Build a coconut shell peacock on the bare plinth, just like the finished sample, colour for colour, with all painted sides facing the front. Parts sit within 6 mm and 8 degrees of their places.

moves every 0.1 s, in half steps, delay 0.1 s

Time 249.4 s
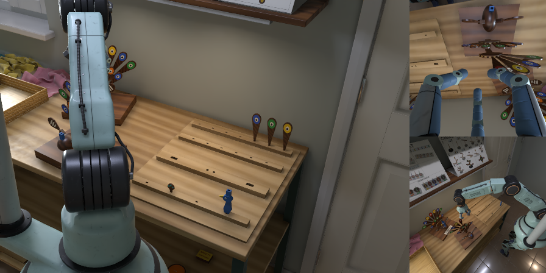C535 R419659562505600503458499591043t500470647i525515647m475515647e437577479

R602498491
R606502490503498499500
R606508492503498497500
R603512493506498496500
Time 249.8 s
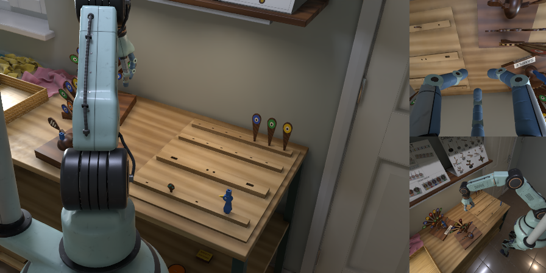C535 R441658560504600504457498590043t500470647i525515647m475515647e447571475

R602516495508496494500
R602520497510496495500
R602524497510496495500
R604524498510496495500
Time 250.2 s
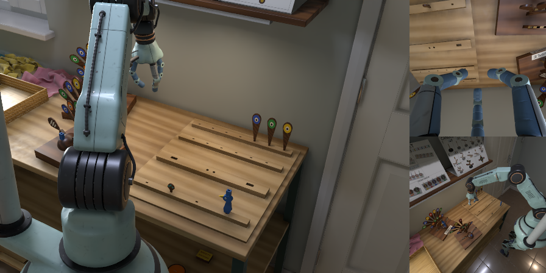C535 R466663559508599511454494589043t500470647i525515647m475515647e459569472

R601524499511496493500
R601526499511496493500
R601526499510496495500
R601526499510496495500
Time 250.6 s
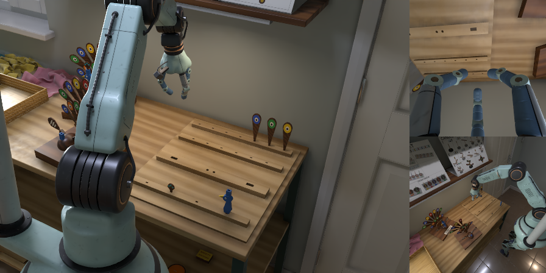C535 R486667559511598517451490587043t500470647i525515647m475515647e465569471

R603526500511496493500
R603524500511496493500
R601520499510496495500
R601520499510496495500
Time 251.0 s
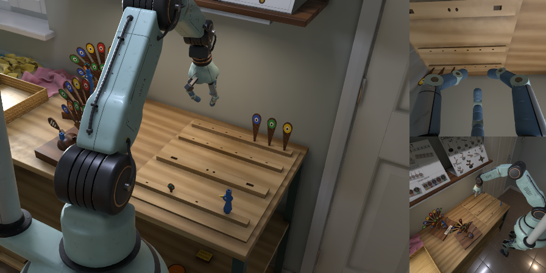C535 R509673559514596525448486584043t500470647i525515647m475515647e475572471

R606518498508496494500
R605516500508498496500
R603514500505498497500
R606514498
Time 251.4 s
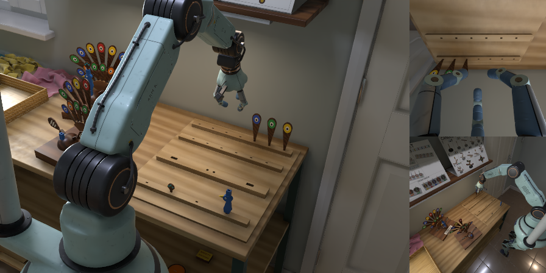C535 R534677559516594531445482582043t500470647i525515647m475515647e489580472

R606512498503500499500
R603512500
R603512500
R601516499
